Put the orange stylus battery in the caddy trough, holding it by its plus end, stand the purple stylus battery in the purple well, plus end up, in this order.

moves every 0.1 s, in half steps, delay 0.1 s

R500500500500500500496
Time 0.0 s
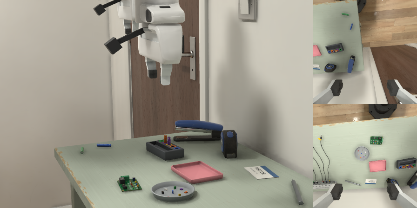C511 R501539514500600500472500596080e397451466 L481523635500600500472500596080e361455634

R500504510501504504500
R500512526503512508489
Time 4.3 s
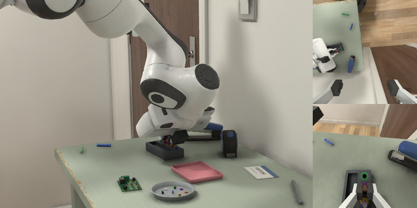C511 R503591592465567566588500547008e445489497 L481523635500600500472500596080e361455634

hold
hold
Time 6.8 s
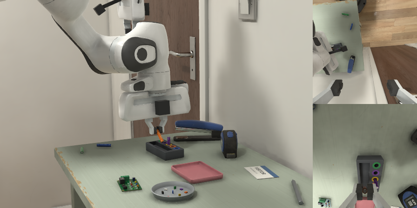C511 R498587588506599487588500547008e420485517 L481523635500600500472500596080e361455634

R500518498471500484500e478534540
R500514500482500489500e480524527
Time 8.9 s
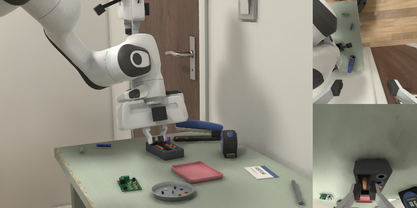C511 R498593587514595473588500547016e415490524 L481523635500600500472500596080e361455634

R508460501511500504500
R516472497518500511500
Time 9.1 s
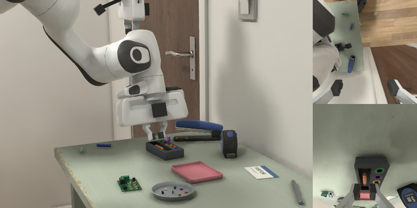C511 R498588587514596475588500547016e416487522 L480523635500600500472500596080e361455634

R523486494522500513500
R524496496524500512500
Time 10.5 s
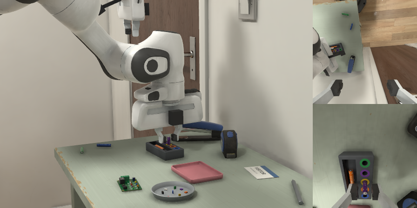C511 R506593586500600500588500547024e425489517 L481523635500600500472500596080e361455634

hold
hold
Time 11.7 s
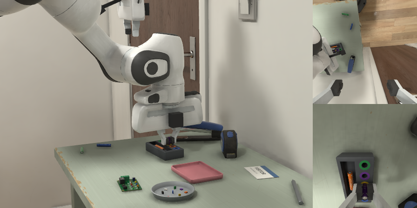C511 R506593586500600500588500547008e425488517 L481523635500600500472500596080e361455634

R500466500
R498466502
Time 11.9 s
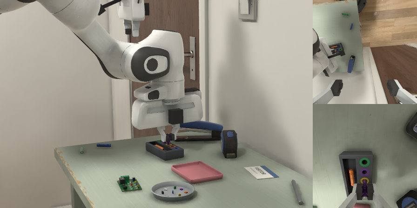C511 R506590586500600500588500547008e425488517 L481523635500600500472500596080e361455634

R492480515
R484496529
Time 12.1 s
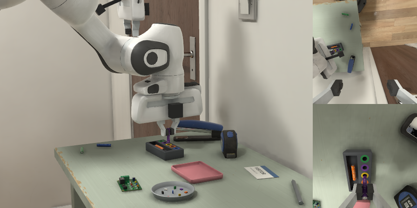C511 R506587587500600500588500547008e424486516 L480523635500600500472500596080e361455634

R486504525500500500500
R496504511
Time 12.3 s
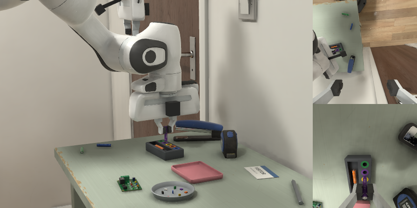C511 R503587591500600500588500547008e423487517 L481523635500600500472500596080e361455634

hold
R500502500
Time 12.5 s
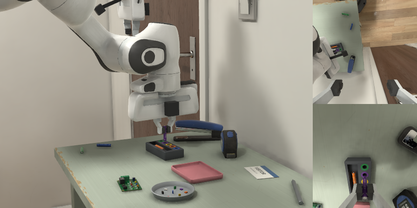C511 R504587591500600500588500547008e423487517 L481523635500600500472500596080e361455634

hold
hold
hold
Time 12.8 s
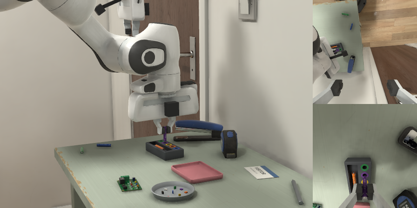C511 R503587591500600500588500547008e423487517 L481523635500600500472500596080e361455634

R500504500
R500506500
R500508500
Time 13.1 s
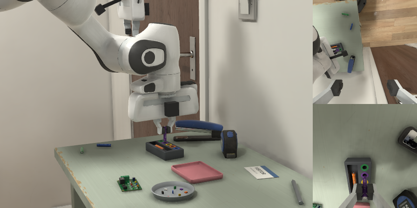C511 R503588591500600500588500547008e423487517 L481523635500600500472500596080e361455634

R500508500
R500510500
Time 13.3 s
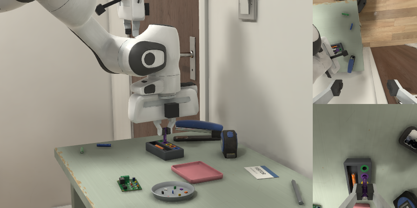C511 R503589591500600500588500547008e424488518 L481523635500600500472500596080e361455634

R500510500
R500510500
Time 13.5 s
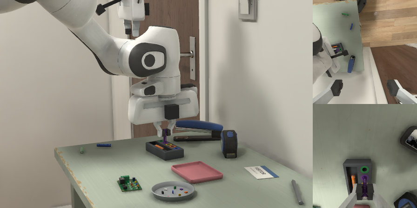C511 R503590591500600500588500547008e424488518 L481523635500600500472500596080e361455634

R500510500
R500510500
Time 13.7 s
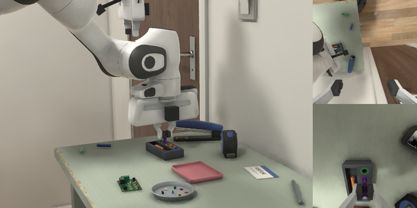C511 R503591591500600500588500547008e424489518 L481523635500600500472500596080e361455634

R500510500
R500508500
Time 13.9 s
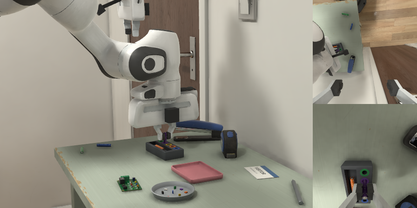C511 R503592591500600500588500547008e424489518 L481523635500600500472500596080e361455634

R498508500
R498506500
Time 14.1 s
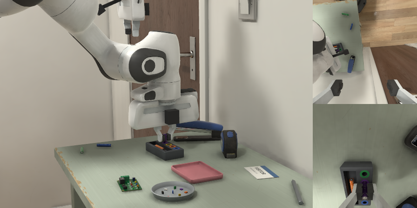C511 R503593591500600500588500547008e424490518 L481523635500600500472500596080e361455634

hold
R500500500
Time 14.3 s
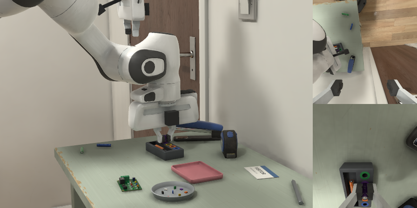C511 R503594591500600500588500547008e424490519 L481523635500600500472500596080e361455634

hold
R500500500500500500516
hold
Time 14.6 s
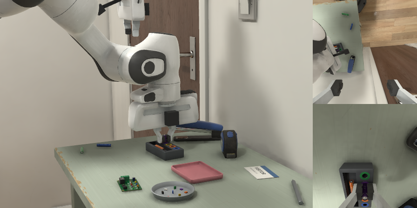C511 R503594591500600500588500547008e424490519 L481523635500600500472500596080e361455634

hold
hold
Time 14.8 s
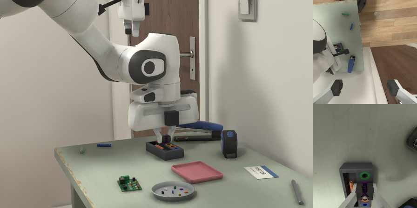C511 R503594591500600500588500547018e424490519 L481523635500600500472500596080e361455634

R500498500
R500486500
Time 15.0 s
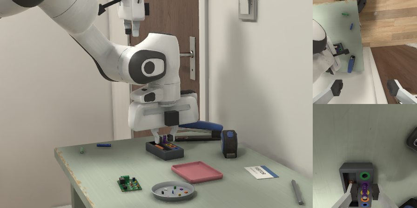C511 R503594591500600500588500547024e424490519 L481523635500600500472500596080e361455634

R500470500
R500448500
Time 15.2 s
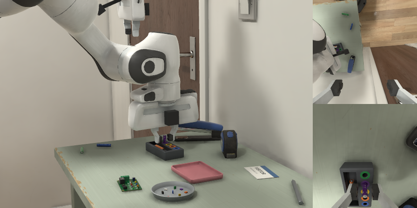C511 R503592591500600500588500547024e424488518 L481523635500600500472500596080e361455634

R500434500
R502432500
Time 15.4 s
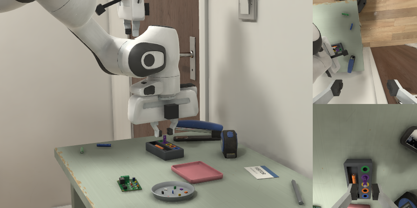C511 R503587591500600500588500547024e423487517 L481523635500600500472500596080e361455634

R502446500
R500472500
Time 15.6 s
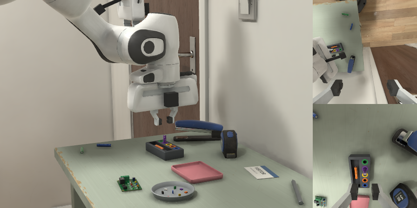C511 R503578591500600500588500547024e422482514 L480523635500600500472500596080e361455634

R500492500
hold
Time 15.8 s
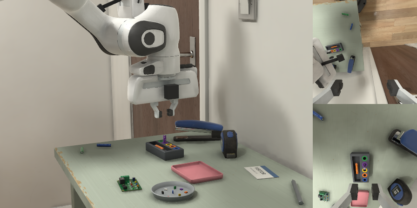C511 R503576591500600500588500547024e421482514 L480523635500600500472500596080e361455634

hold
hold
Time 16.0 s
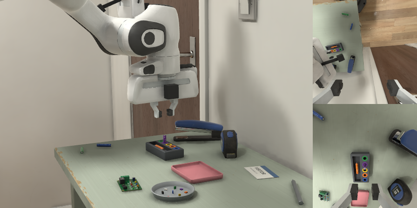C511 R503576591500600500588500547024e421482514 L481523635500600500472500596080e361455634

hold
hold
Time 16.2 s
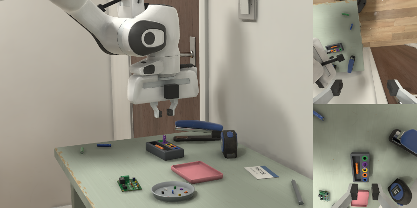C511 R503576591500600500588500547024e421482514 L481523635500600500472500596080e361455634

hold
hold
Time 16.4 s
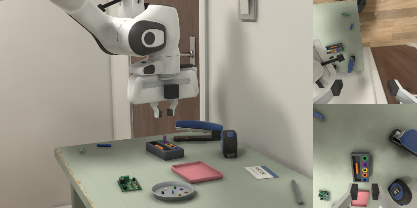C511 R503576591500600500588500547024e421482514 L481523635500600500472500596080e361455634

hold
hold
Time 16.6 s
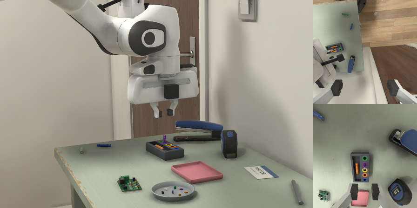C511 R503576591500600500588500547024e421482514 L481523635500600500472500596080e361455634

done
